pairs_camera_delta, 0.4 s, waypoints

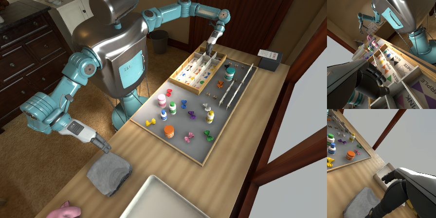R -261 130 609, 7 59 81, 90 32 -31, 96, tips 15 -12 123, 21 106 124, 4 106 125. L 314 -390 1087, 3 63 77, 56 -65 51, 16, tips 15 -32 125, 20 -62 126, 4 -62 126. Base. Camera 763, -7 -59 -81

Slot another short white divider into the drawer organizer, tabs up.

R: position x=+0 y=+0 z=+0 thumb thumb_x=+0 thumb_y=+0 thumb_z=+0 | L: position x=+76 y=+32 z=-58 rotation rx=-0.4 ry=-17.7 rz=-25.3 grip=+1 thumb thumb_x=+0 thumb_y=+0 thumb_z=+0 index index_x=+1 index_y=+0 index_z=+0 middle middle_x=+0 middle_y=+0 middle_z=+0 | base forward=+0 left=+0 turn_left=+0.0
